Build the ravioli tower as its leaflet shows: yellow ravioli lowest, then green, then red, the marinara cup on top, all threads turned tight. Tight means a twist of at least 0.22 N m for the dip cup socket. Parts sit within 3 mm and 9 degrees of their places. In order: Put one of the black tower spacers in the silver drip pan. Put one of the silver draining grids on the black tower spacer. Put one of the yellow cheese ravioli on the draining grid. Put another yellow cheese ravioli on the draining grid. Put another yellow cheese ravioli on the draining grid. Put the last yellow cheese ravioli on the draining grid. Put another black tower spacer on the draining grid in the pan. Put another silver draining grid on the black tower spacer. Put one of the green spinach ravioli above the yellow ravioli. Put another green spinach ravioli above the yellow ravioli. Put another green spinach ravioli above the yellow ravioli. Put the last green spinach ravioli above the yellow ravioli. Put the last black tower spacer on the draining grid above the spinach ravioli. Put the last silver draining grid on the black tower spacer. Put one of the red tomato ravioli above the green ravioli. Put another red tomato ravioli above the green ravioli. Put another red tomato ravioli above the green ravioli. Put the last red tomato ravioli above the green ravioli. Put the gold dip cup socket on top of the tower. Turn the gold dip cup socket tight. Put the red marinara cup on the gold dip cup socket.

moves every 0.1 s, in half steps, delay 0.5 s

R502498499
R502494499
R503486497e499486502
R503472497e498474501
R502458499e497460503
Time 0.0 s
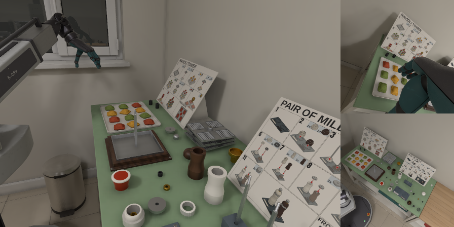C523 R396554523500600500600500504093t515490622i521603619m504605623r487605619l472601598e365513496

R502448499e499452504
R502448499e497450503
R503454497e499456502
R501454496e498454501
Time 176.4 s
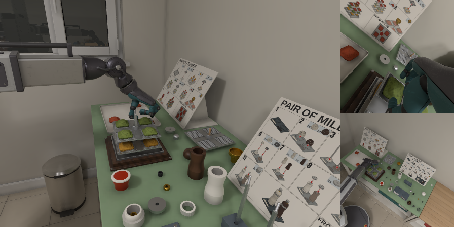C523 R478585435497600496595504529026t516517607i516579605m506536586r492531577l482532569e433533413

Ri500500501
Rt501498502i500503505
Rt501492509i498511512
Rt501483514i499519513
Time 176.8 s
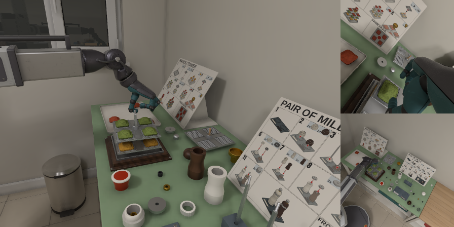C523 R478580435497600496595504529026t516517607i516579605m506536587r492532578l482532570e433528413

Rt498478512i500520508
Rt499482506i501512502
Ri501505500
Rt500495500
Ri500501500
R501496498t499503500i500499500
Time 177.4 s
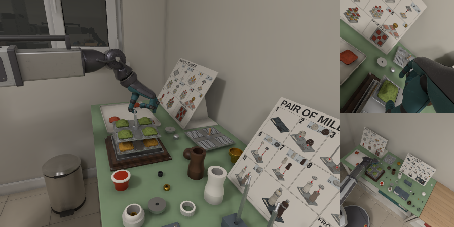C523 R478580435497600496595504529039t517509616i514590616m506536587r492532578l482532570e433528413

R501484496502500501500t500507500i500496501
R504468493502502499500t500510500i500493502
R511446476504508499500t500511500i500491503
R517430455506512500500t499511500
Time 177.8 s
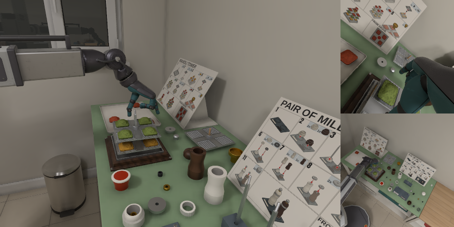C523 R478580435497600496595504529063t516491622i516603619m506536587r492532578l482532570e433528413

R529436423509518498500t499511500i499494501
R540452397511522497500t500510500i500494501
R546474384511522497500t500508500i499492501
R548490379511520497500t500506500i500492501
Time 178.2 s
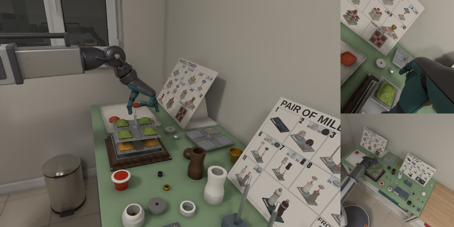C523 R479576435498600497596503529056t516497622i516599620m506536587r492532578l482532570e433526412

R548502377509520496500i500491501
R548506377509520496500t500503500i500491501
R549510375509520496500t500503500
R551512375509520496500t500505500i499498500
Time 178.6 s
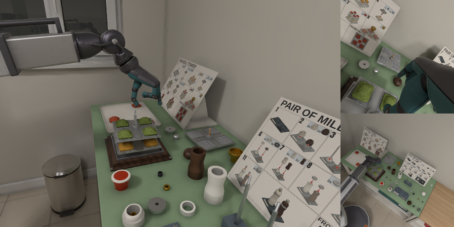C523 R484563420499600504599500517038t515510622i515591622m506536587r492532578l482532570e436516399

R548514379509520498500i500498500
R548514379509520498500t500499500i500496500
R548516377509522496500t500499500i500507500
R548516377507520496500t500502500
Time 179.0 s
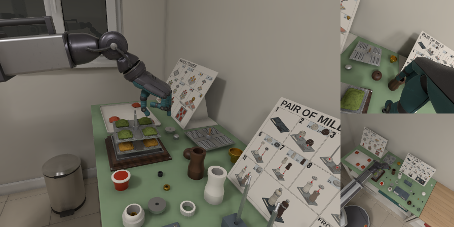C523 R495562394502599512600498501027t515516622i515580623m506536587r492532578l482532570e442516378

R548516377507520496500t500503500i500497500
R548516379509520496500
R548518379509520496500
R550520379509520496500
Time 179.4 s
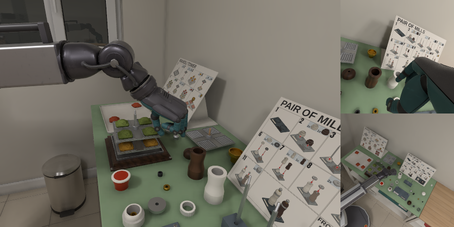C523 R505565367506598520599497486021t515520622i515576623m506536587r492532578l482532570e450519356

R549522381509520496500
R547524382509520498500
R547530382509522498500
R546538384509522496500
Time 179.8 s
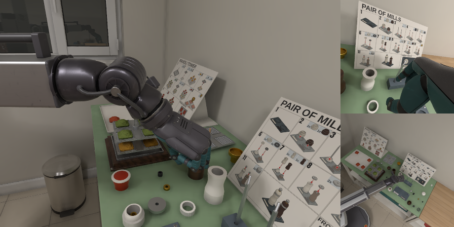C523 R516568340512596526596496471020t515521622i515576623m506536587r492532578l482532570e458523335

R545552390509522496500
R539566403509522496500
R530582427507518496500
R517586457505514497500
